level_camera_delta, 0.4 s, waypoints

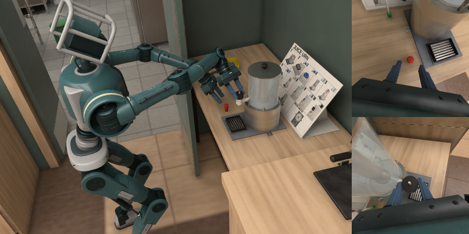R 191 888 1224, 42 75 -51, -77 0 -64, 39. L 117 999 1359, 53 83 -17, -31 0 -95, 45. Base. Camera 1080, -7 63 78, 99 12 0

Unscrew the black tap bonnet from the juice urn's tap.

R501500500500467500462 L500500500 B500500500
